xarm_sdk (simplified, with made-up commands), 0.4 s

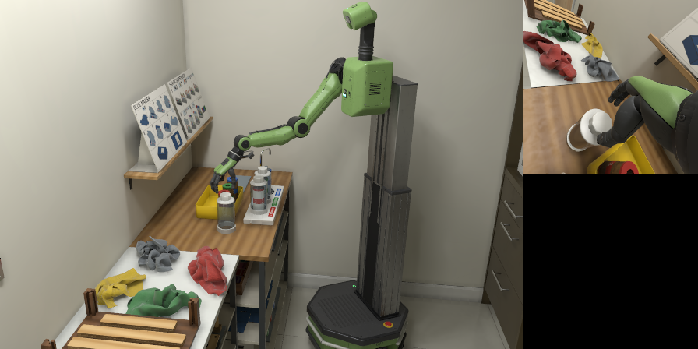R 690 -63 209, 0 0 -100, 98 21 0, 69, tips 15 4 124, 24 89 125, 7 89 125, -10 40 66. Base. Camera 1221 2078 1141, -29 -88 -37, -95 32 -1
arm.set_servo_cartesian([689.6, -62.7, 209.5, 179.8, 0.0, 102.2])
arm.set_gripper_position(613)
arm.move_thumb(15.0, 4.5, 124.0)
arm.move_index(23.5, 88.6, 125.3)
arm.move_middle(6.5, 88.8, 125.1)
arm.move_ring(-9.9, 40.2, 65.6)
base.move(0.0, 0.0, 0.0)

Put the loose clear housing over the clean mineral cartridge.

arm.set_servo_cartesian([689.9, -64.4, 190.1, 179.9, 0.0, 101.7])
arm.set_gripper_position(497)
arm.move_thumb(15.0, 12.6, 124.0)
arm.move_index(23.5, 83.6, 125.3)
arm.move_middle(6.5, 83.8, 125.1)
arm.move_ring(-9.9, 40.6, 65.0)
